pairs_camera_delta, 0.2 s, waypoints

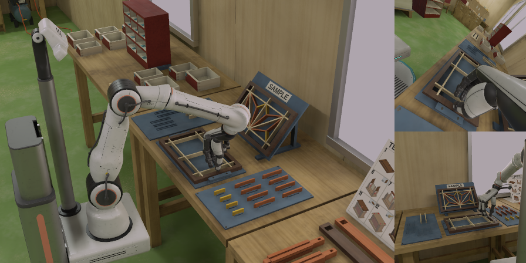R 71 129 2101, 4 88 48, -46 -40 79, 12, tips 21 50 177, 34 82 178, 9 83 178, -14 57 92, -30 55 83. Base. Camera 1233, -2 -86 -51

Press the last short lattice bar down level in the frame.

position x=+0 y=+4 z=+2 rotation rx=+0.1 ry=+0.0 rz=-0.1 grip=+1 thumb thumb_x=+0 thumb_y=+0 thumb_z=+0 index index_x=+0 index_y=+0 index_z=+0 middle middle_x=+0 middle_y=+0 middle_z=-1 ring ring_x=+0 ring_y=+0 ring_z=+1 little little_x=+0 little_y=+0 little_z=+0
